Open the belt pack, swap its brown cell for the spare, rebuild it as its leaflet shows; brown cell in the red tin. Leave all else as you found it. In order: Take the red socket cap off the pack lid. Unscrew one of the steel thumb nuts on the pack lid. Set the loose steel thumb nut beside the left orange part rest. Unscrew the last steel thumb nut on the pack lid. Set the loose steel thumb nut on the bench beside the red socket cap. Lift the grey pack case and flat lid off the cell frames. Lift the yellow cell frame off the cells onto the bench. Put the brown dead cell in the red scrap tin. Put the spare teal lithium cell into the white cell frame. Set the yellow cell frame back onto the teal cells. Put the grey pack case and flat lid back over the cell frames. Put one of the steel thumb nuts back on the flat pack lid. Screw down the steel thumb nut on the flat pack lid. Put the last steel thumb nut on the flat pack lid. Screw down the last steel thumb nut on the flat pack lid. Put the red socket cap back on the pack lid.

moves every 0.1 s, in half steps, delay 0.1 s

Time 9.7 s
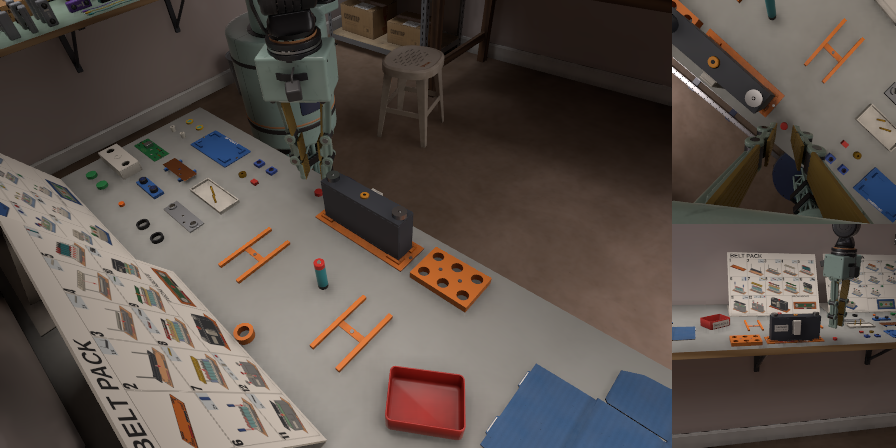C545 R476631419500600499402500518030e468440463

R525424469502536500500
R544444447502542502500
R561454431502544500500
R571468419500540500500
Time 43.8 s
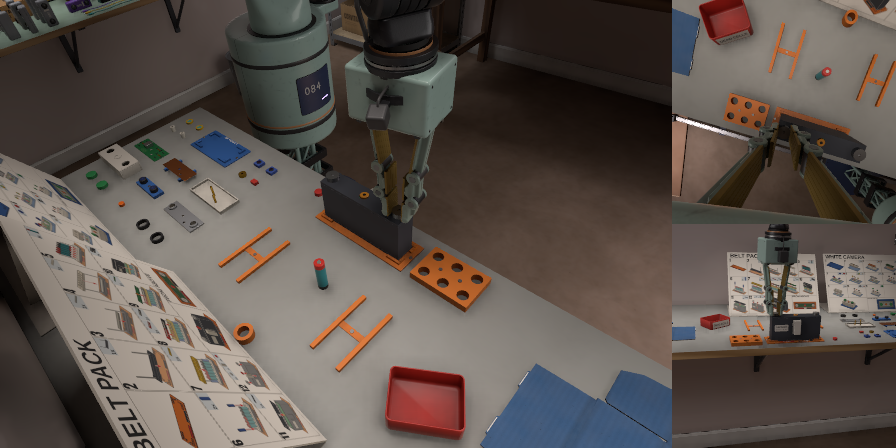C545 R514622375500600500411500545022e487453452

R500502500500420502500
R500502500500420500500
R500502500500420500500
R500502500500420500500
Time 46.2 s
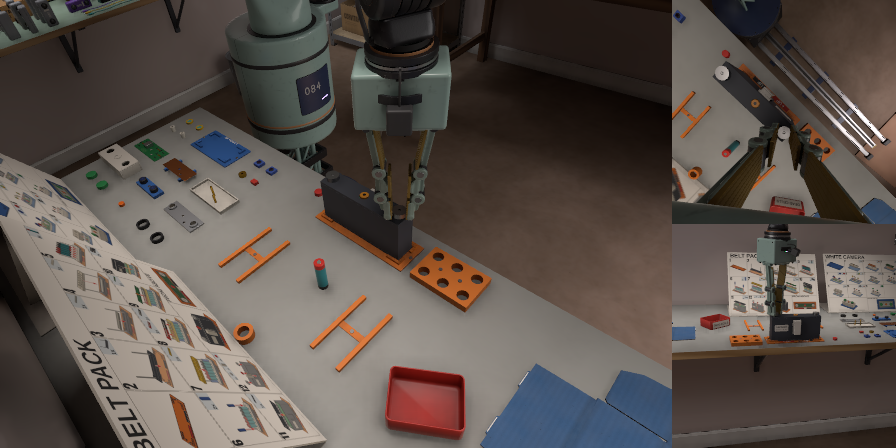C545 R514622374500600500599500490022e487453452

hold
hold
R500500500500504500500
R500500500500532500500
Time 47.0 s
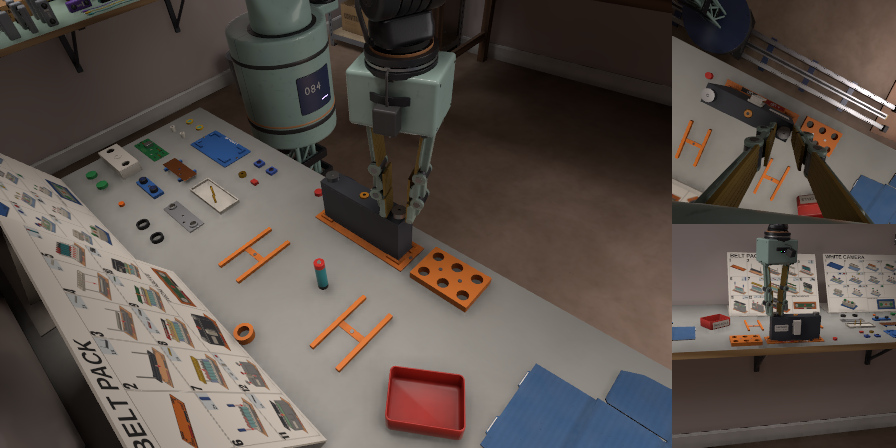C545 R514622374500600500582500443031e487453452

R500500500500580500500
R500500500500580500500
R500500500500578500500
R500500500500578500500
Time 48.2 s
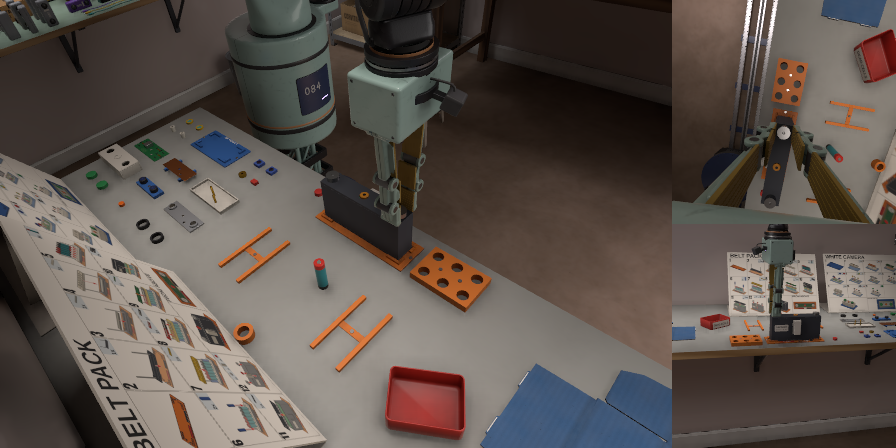C545 R514622374500600500428500431031e487453452

R500500500500578500500
R500500500500580500500
R500500500500580500500
R500500500500578500500
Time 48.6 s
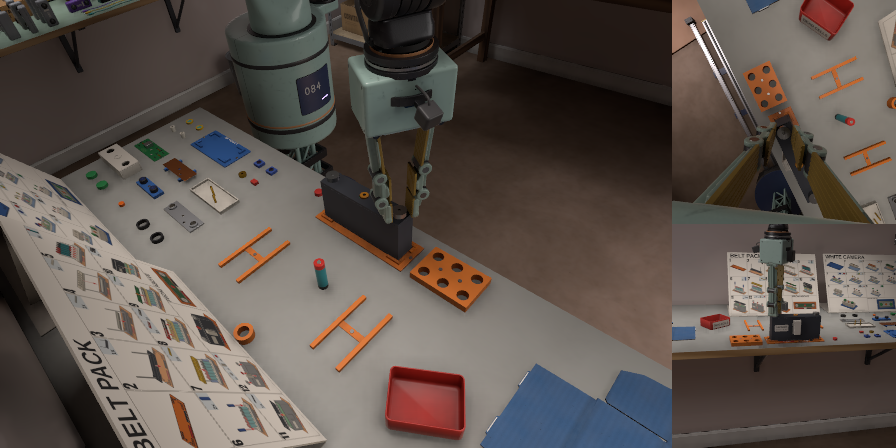C545 R514622374500600500400500492031e487453452

R500500500500578500500
R500500500500580500500
R500500500500580500500
R500500500500578500500
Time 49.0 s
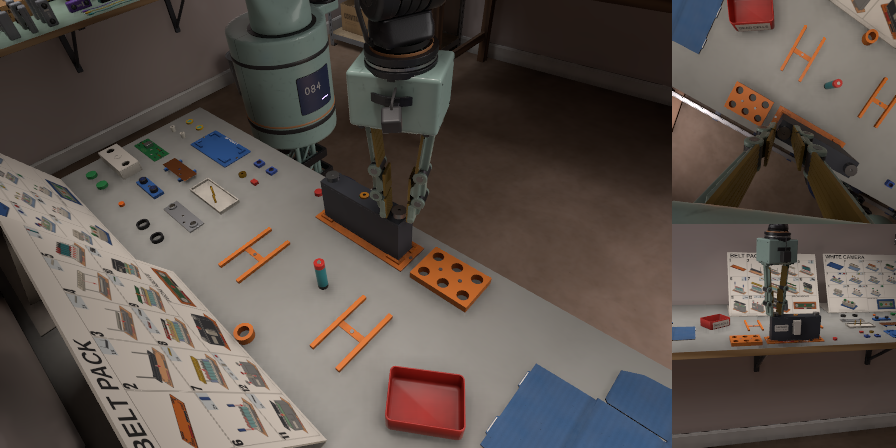C545 R514622374500600500410500545031e487453452

R500500500500578500500
R500500500500578500500
R500500500500580500500
R500500500500580500500
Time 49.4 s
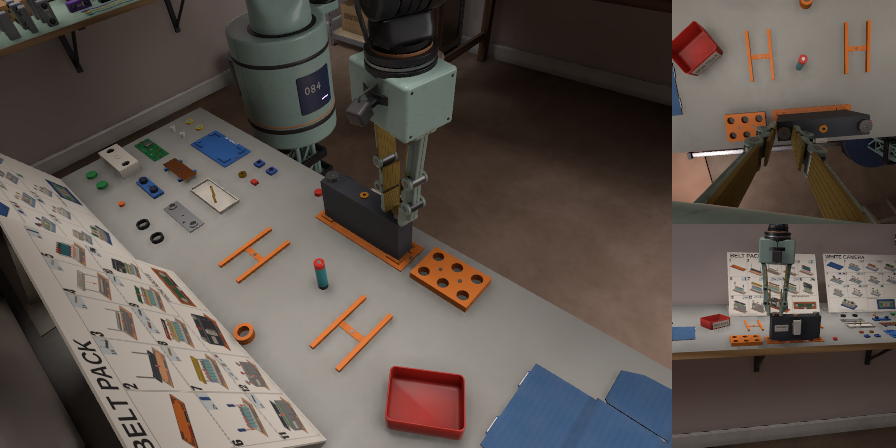C545 R514622374500600500452500588031e487453452

R500500500500578500500
R500500500500578500500
R500500500500580500500
R500500500500580500500
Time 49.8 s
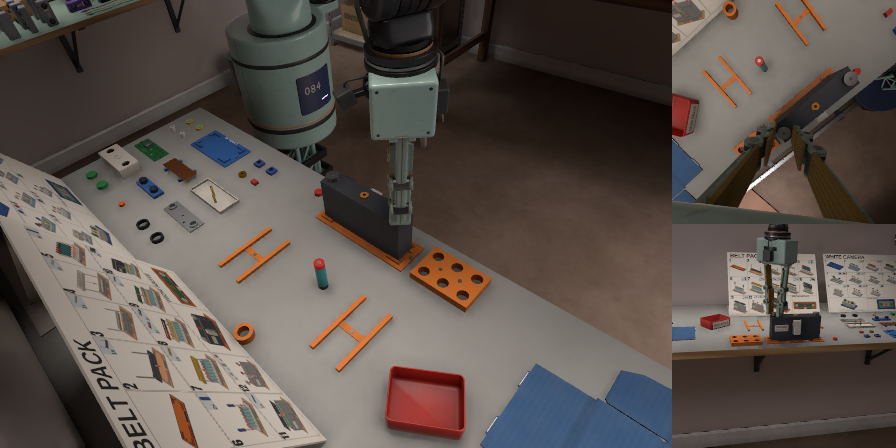C545 R514622374500600500512500599031e487453452

R500500500500578500500
R500500500500576500500
R500500500500560500500
R500500500500540500500
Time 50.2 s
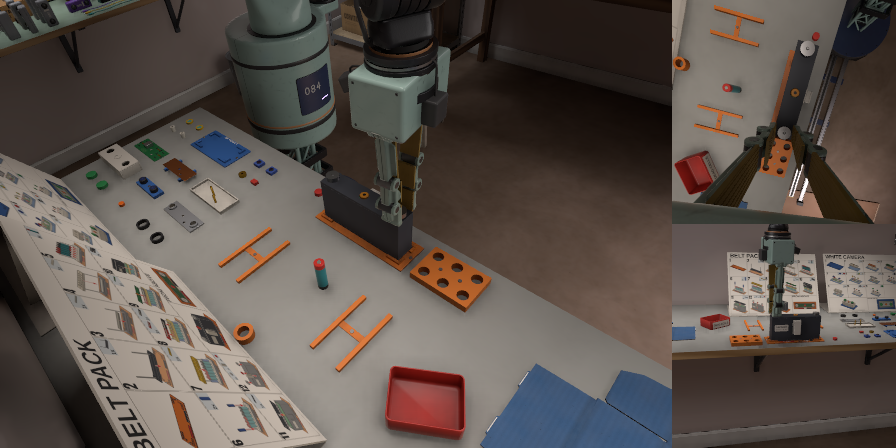C545 R514622374500600500568500573031e487453452

R500500500500520500500
hold
hold
R500500500500498500486
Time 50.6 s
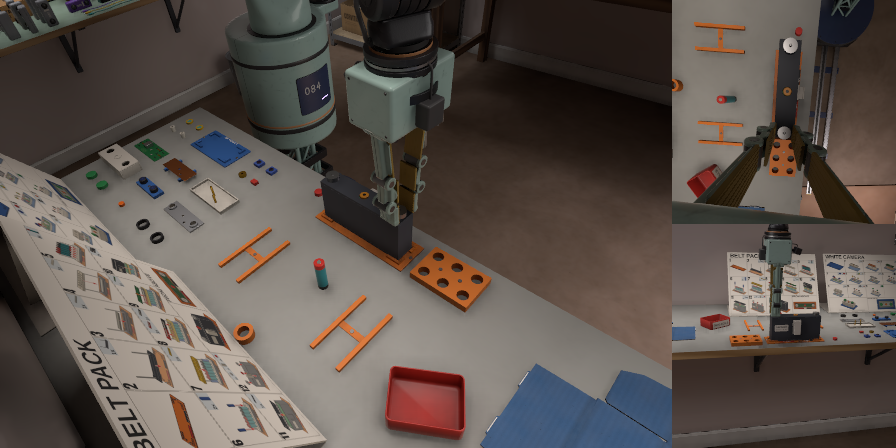C545 R514622374500600500575500567031e487453452

hold
hold
hold
R500498500
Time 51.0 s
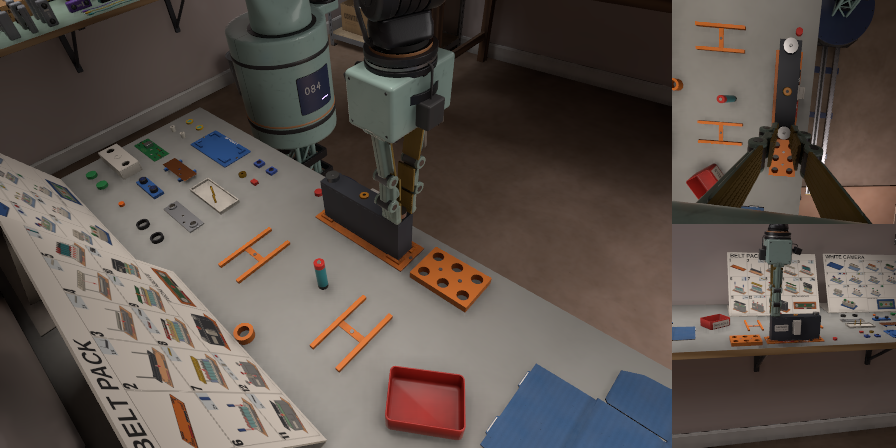C545 R514622375500600500574500567022e487453452

hold
R500498500500500500493
R500498500500500500504
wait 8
R500496500500466500500
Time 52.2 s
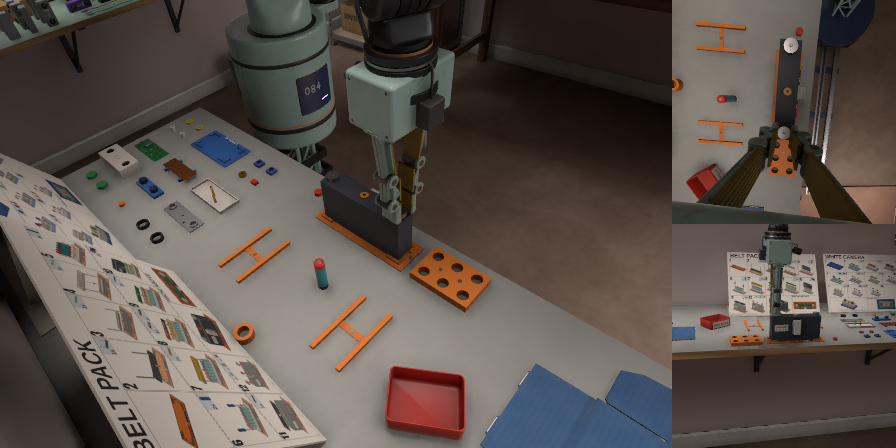C545 R514622375500600500574500567022e487453452

R500496500500432500500
R500498500500422500500
R500498500500422500500
R500498500500420500500
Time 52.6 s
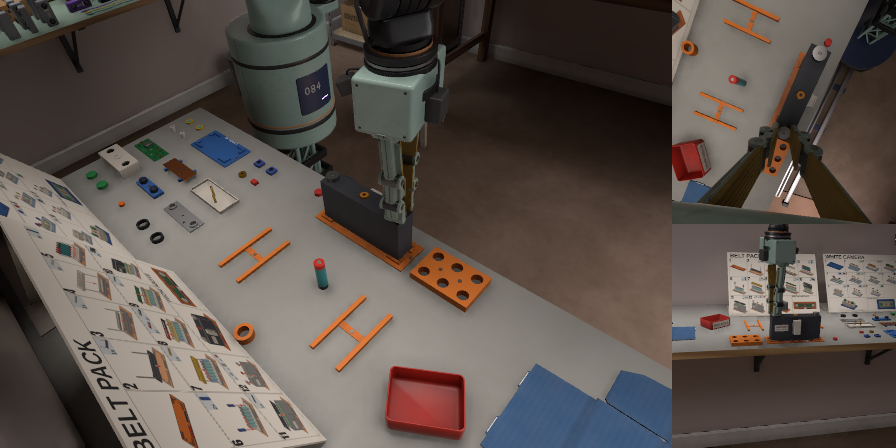C545 R514622375500600500534500594022e487453452

R500496500500420500500
R500496500500422500500
R500498500500422500500
R500498500500420500500
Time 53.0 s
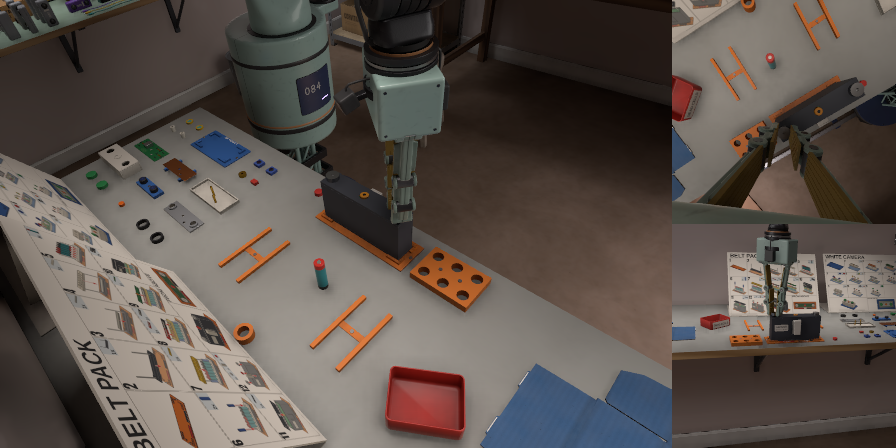C545 R514622375500600500474500597022e487453452

R500498500500420500500
R500498500500422500500
R500498500500422500500
R500498500500420500500
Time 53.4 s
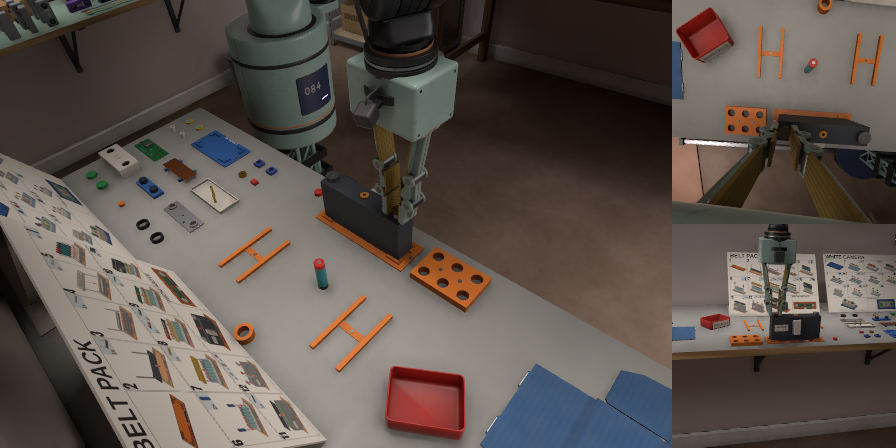C545 R514622374500600500423500564022e487453452

R500498500500420500500
R500498500500422500500
R500498500500422500500
R500498500500420500500
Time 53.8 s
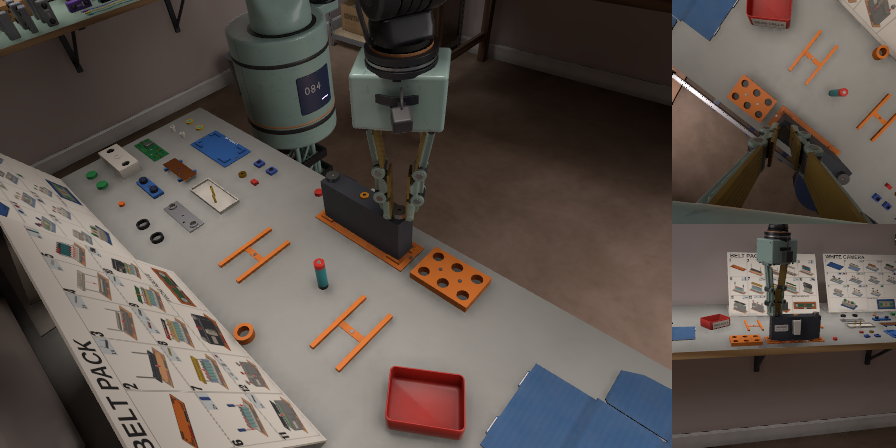C545 R514622374500600500400500508022e487453452

R500498500500420500500
R500498500500422500500
R500498500500422500500
R500498500500420500500
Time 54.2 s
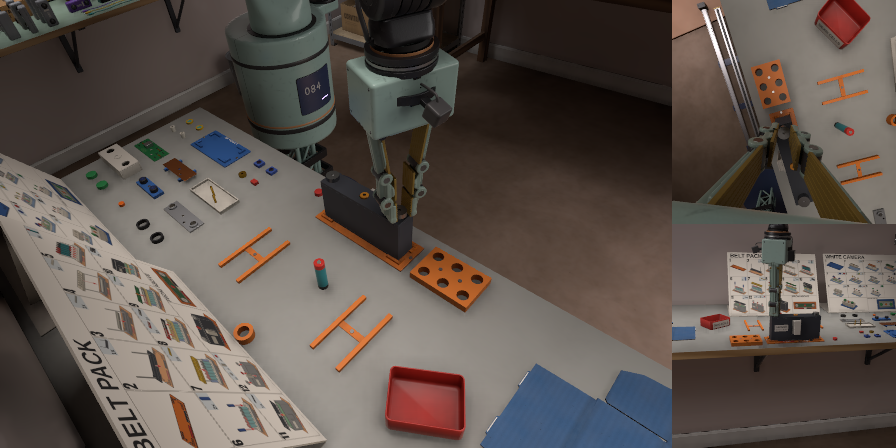C545 R514622374500600500410500456022e487453452

R500498500500420500500
R500498500500420500500
R500498500500422500500
R500498500500422500500
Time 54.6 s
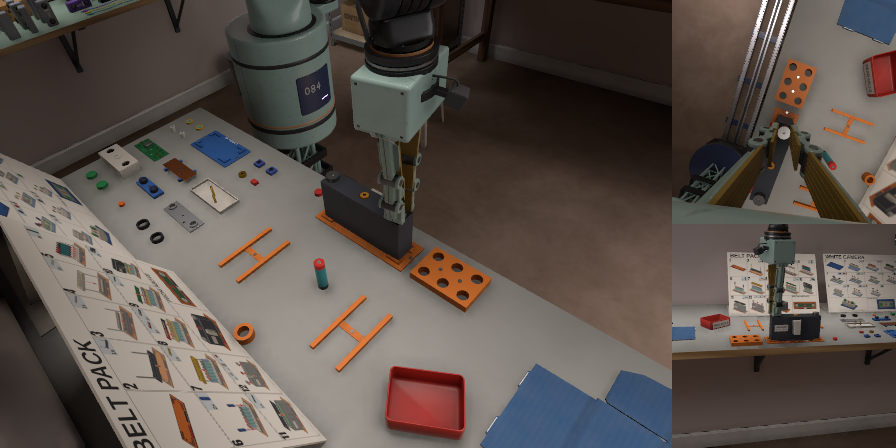C545 R514622374500600500460500408022e487453452

R500498500500420500500
R500498500500420500500
R500498500500422500500
R500498500500422500500
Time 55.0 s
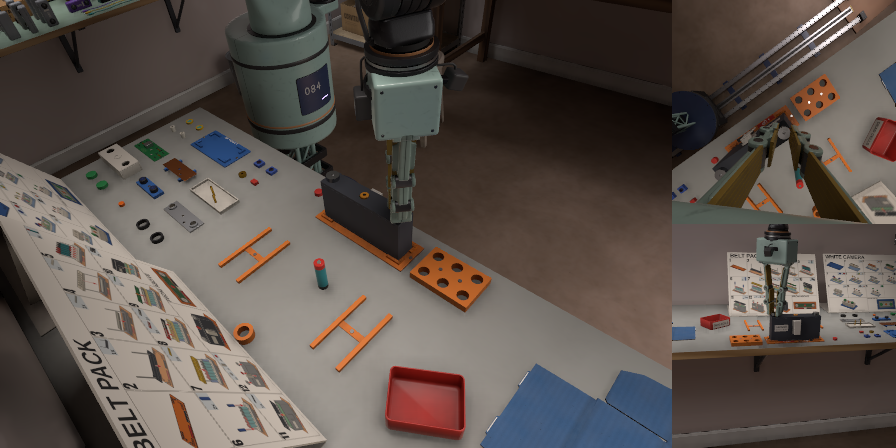C545 R514622374500600500520500402022e487453452

R500498500500420500500
R500498500500420500500
R500498500500422500500
R500500502500422500500
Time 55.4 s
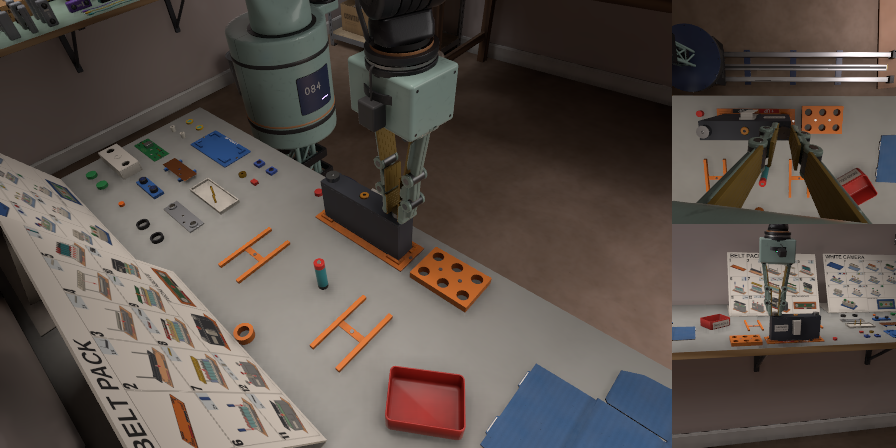C545 R514622374500600500567500426022e487453452

R500500502500420500500
R500500500500422500500
R500500500500442500500
R500500500500464500500
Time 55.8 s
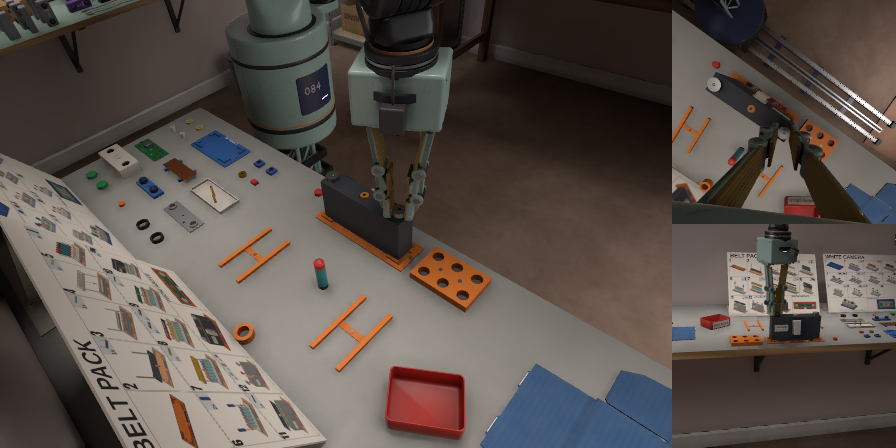C545 R514622375500600500599500483022e487453452

R500494500500482500500
R500490500
R500492500
hold
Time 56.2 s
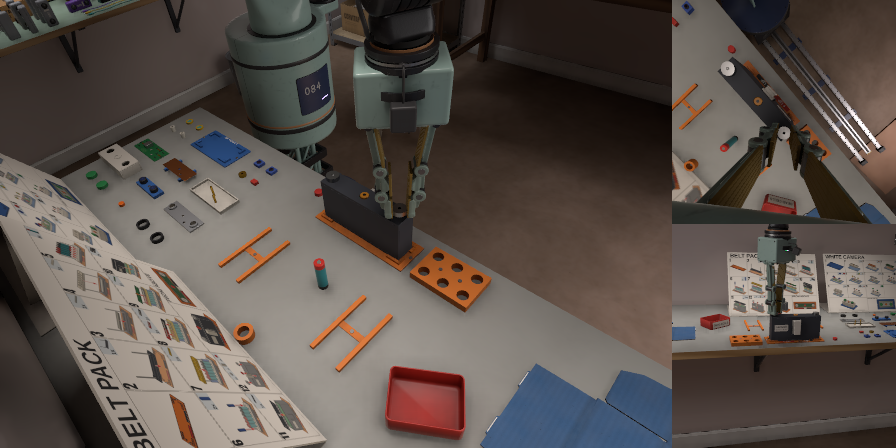C545 R514621375500600500600500495022e487452453

hold
hold
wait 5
R500486500
R498472500500504500500
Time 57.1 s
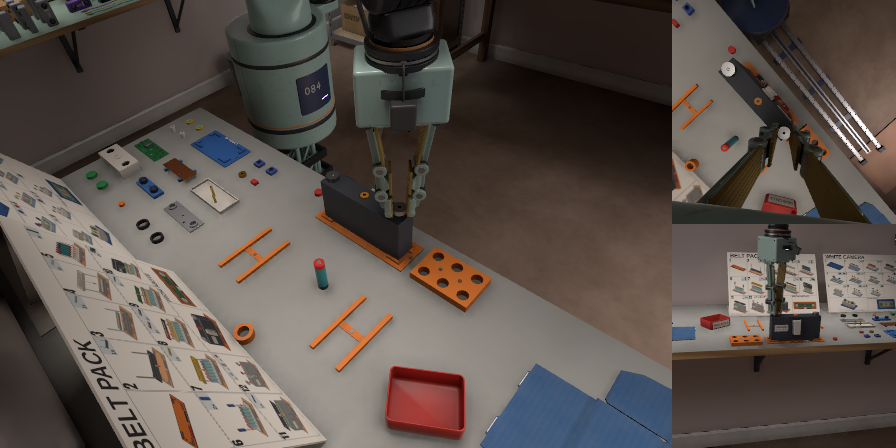C545 R514620375500600500600500495022e487452453

R498468498500530500500
R497478492500556500500
R495484489502566500500
R492486483502568500500
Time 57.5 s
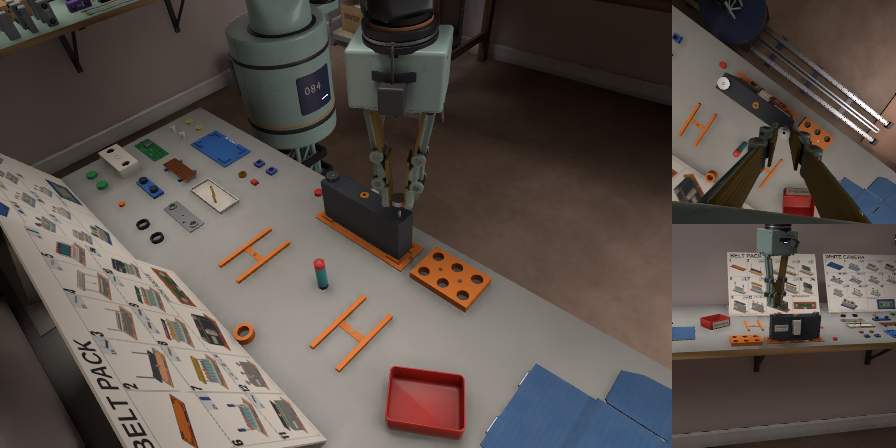C545 R514615374500600500594500466022e486449456

R489488477500568500500
R487492475500568500500
R487494473500568500500
R485498472498568502500
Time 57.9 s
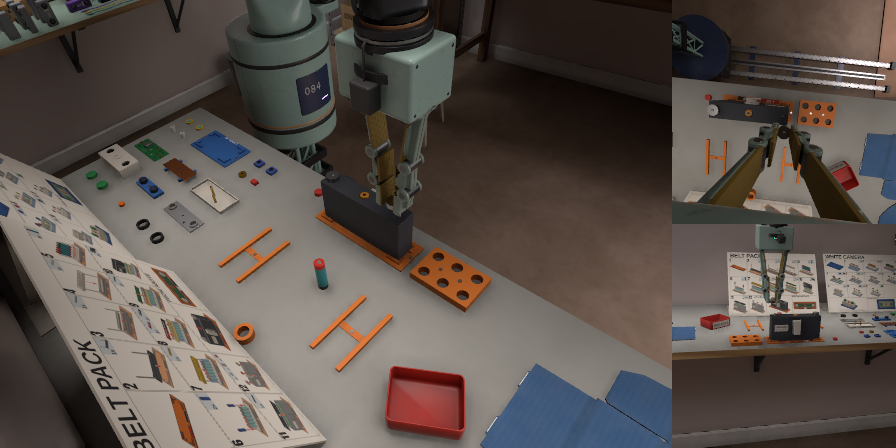C545 R511612369500600501564500423022e484450454

R485502472498568502500
R485506472498568500500
R487512473498568500500
R489520475498568500500
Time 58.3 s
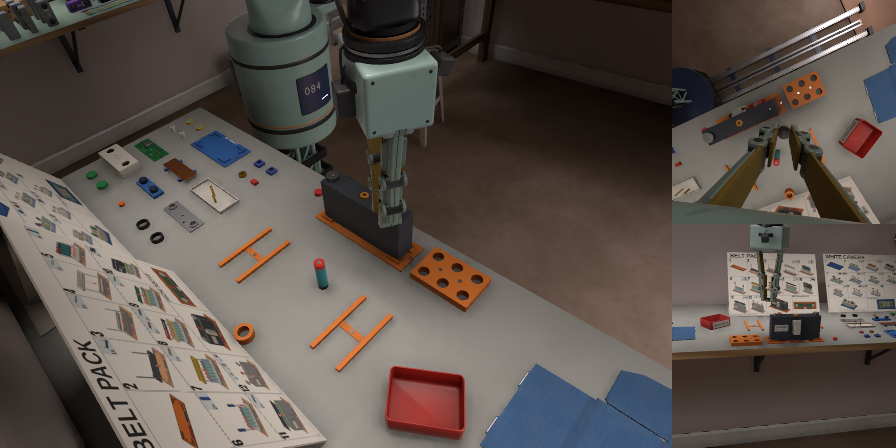C545 R508613362500600500516500401022e483453450

R490528479498568500500
R490534481498568500500
R492538487498568500500
R495550493500564500500
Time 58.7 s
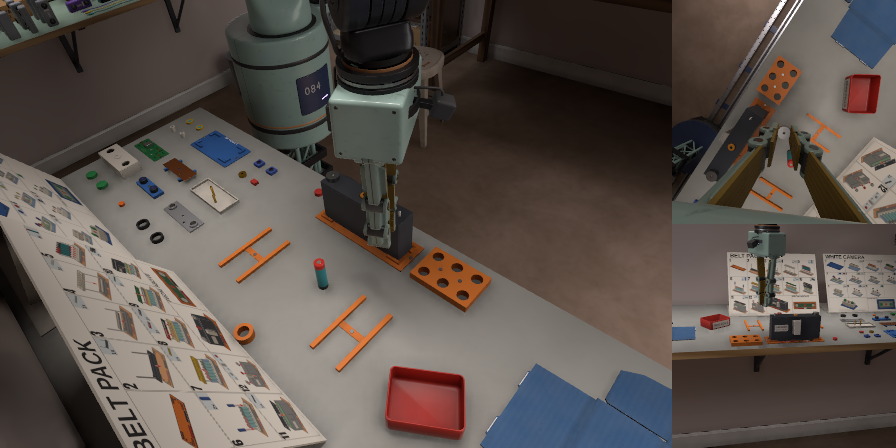C545 R506621358500600500458500409022e482459444

R498576496498538500500
R500600498498512500500
R502600500
R500580502
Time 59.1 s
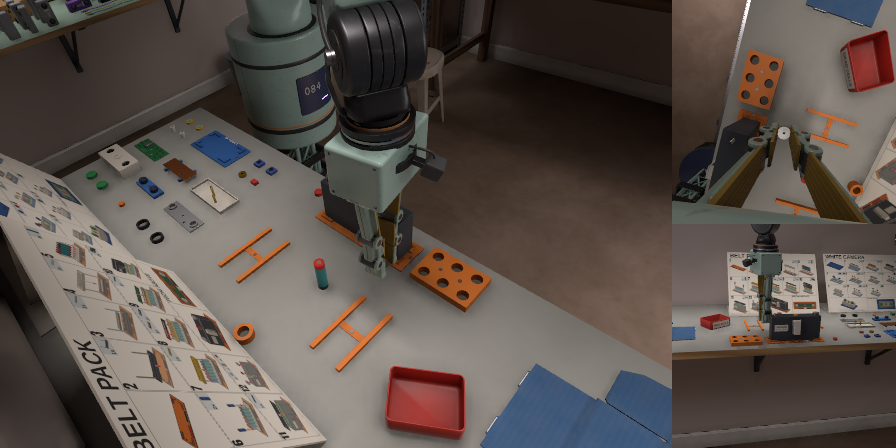C545 R505638357499600501443501418022e484467437

R500548502
R500522500498500498512
hold
R498500500500500500500
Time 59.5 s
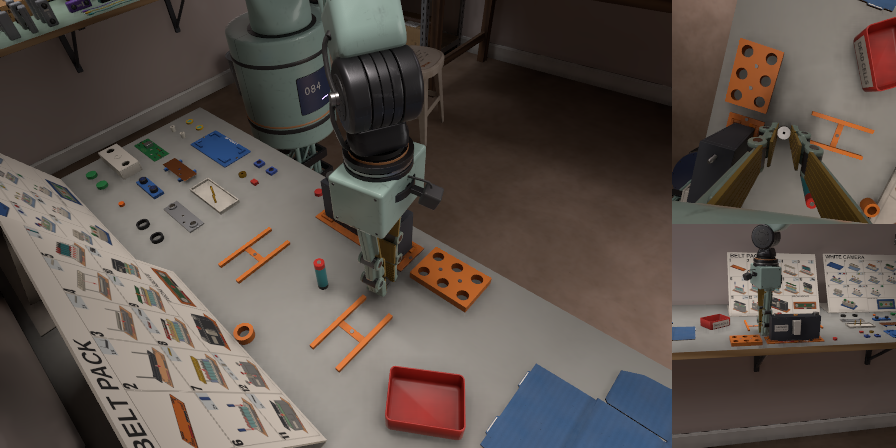C545 R505647357500600500443500418029e485474432

hold
hold
hold
R502476502
R502448500
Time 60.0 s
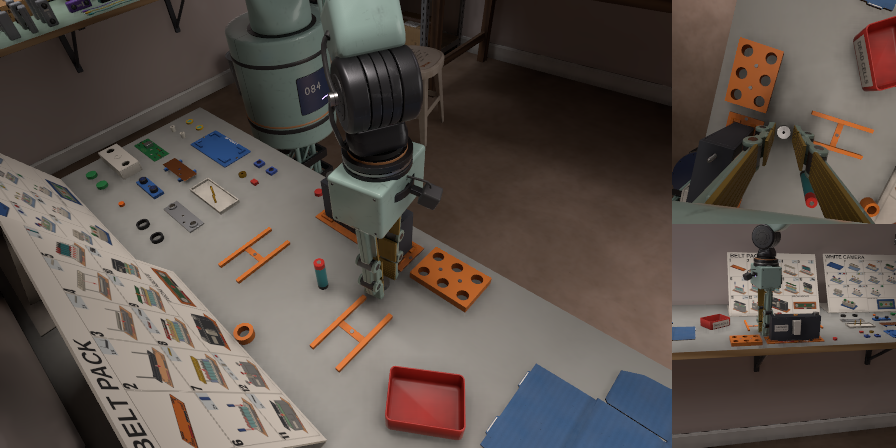C545 R505645357500600500443500418034e485472433

R500430500
R500428500
R500426500
R500428502502504500497
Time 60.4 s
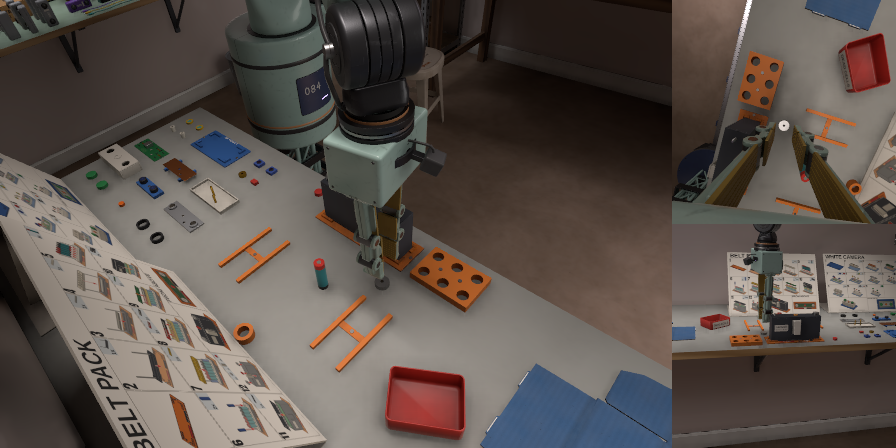C545 R505631357500600499443500418034e483465439

R497440506502530500500
R492448515502556500500
R487456530502566500500
R483464542502568502500
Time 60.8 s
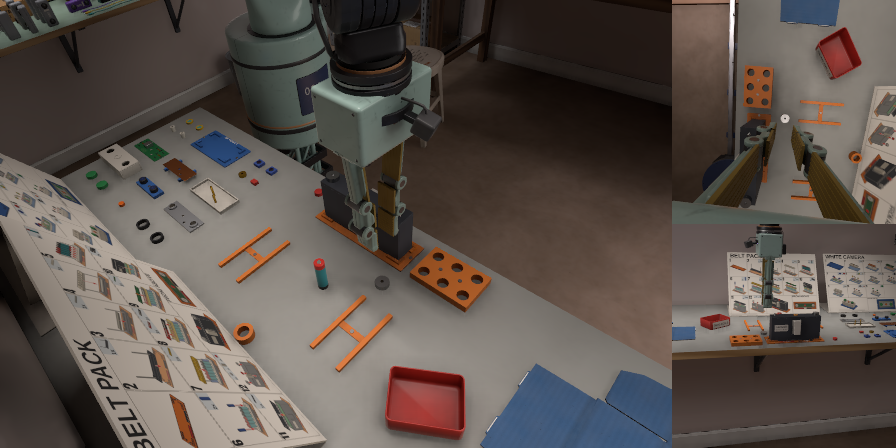C545 R504617361500600500418500443031e480455448

R480472553500570502500
R475480563502570500500
R472484570502568500500
R470490572502568500500
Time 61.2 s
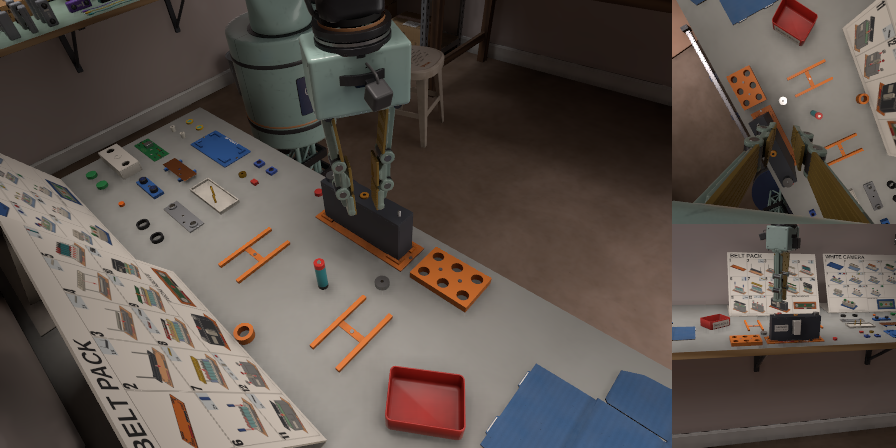C545 R499612372500600499401500487031e478448455

R470496574502568502500
R468502572504568502500
R472506570504568500500
R471510566504568500500
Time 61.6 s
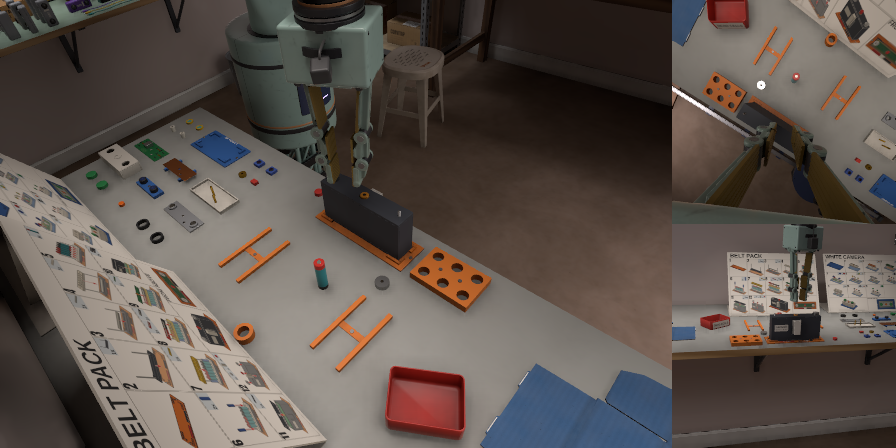C545 R492612388500600499408501539031e474439465

R476512557504568502500
R481516546504568502500
R488518532502568500500
R490518521502562500500
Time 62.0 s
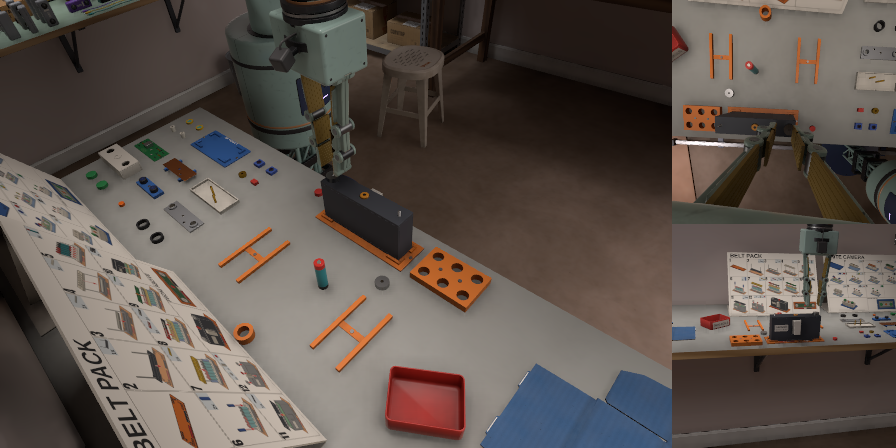C545 R487615401500600499446501584031e471435470

R495518511504538502500
R500518502
hold
R500504500500500500500
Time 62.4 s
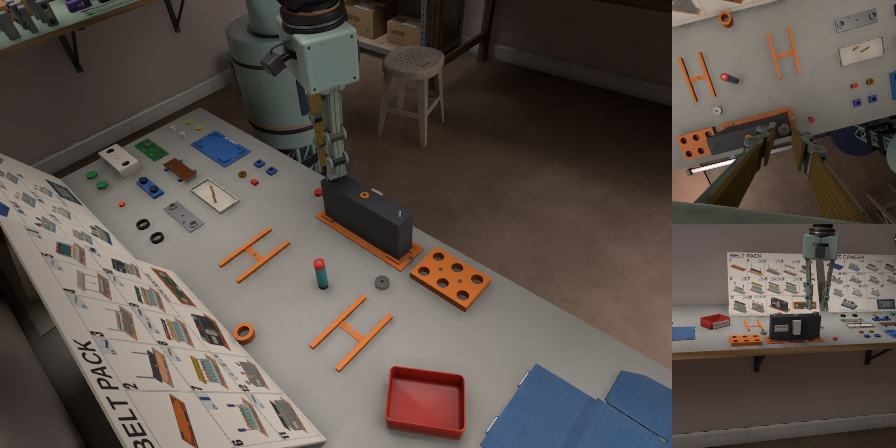C545 R487619402500600500461500592031e472437467

hold
hold
hold
R498516500
